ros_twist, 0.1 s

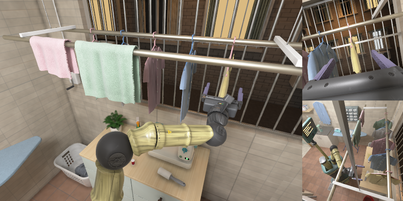R 288 -571 1598, 67 -68 30, -71 -70 0, 110. Camera -163 -100 1904, 80 -29 -52, -34 -94 -1

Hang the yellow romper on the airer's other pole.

twist: {linear: {x: -0.008, y: 0.006, z: 0.081}, angular: {x: 0.00, y: 0.00, z: 0.00}}
gripper: {position: 0.110}
